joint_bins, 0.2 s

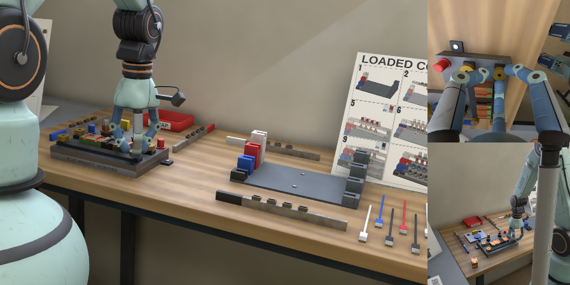R joints 4 15 135 1 22 -160, 325 -24 57, 0 0 -100, -90 43 0, 21, tips 0 -18 147, 17 9 147, -15 10 147. Torso joints 286. Base. Camera -483 -500 381, 89 34 -31, 37 -92 7

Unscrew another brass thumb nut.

128 126 128 129 130 212 49 128 124 128 131 130 128 125 129 128 128 128 128 128
